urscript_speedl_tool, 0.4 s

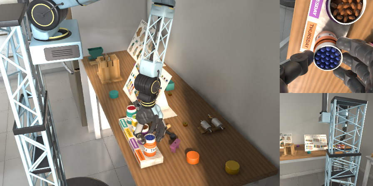R 20 839 1058, 2 100 2, 83 -3 56, 46, tips 0 -33 176, 30 26 177, 0 36 179, -30 25 177. Base. Camera 969, -1 50 87, 100 3 0

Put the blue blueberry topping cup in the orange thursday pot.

speedl(in_tool([0.000, 0.001, 0.003, 0.00, 0.00, 0.00]), a=5)
rq_move(203)
set_thumb([0.000, 0.000, 0.000])
set_index([0.000, 0.000, 0.000])
set_middle([0.000, 0.000, 0.000])
set_ring([0.000, 0.000, 0.000])
set_base([0.000, 0.000, 0.000])
